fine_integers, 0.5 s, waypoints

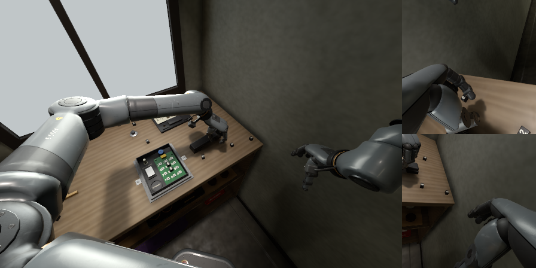R 436 -250 194, 0 0 -100, 100 0 0, 96, tips 17 -13 122, 29 106 123, 6 107 125, -18 107 121. L 588 35 90, -1 1 -100, -8 100 1, 11, tips 17 -27 123, 25 -66 125, 6 -44 75, -13 -40 66. Base. Head 11 48. Camera 126 15 642, 65 13 -75, 20 -98 0
43592,-24959,19381,22187,22234,62,9600,1686,-1271,12193,2906,10598,12349,560,10701,12461,-1797,10681,12108,58849,3481,9016,1250,-31274,-178,1099,1669,-2737,12342,2525,-6612,12485,560,-4359,7476,-1312,-4037,6627,0,0,0,2000,8435

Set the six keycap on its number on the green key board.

43650,-24945,19338,22214,22217,-3,9600,1682,-1266,12195,2905,10593,12350,560,10697,12462,-1797,10676,12109,63055,-2554,8702,12378,-28874,68,1101,1653,-2703,12314,2540,-6601,12485,560,-4360,7486,-1333,-4029,6558,3,0,0,2000,8435
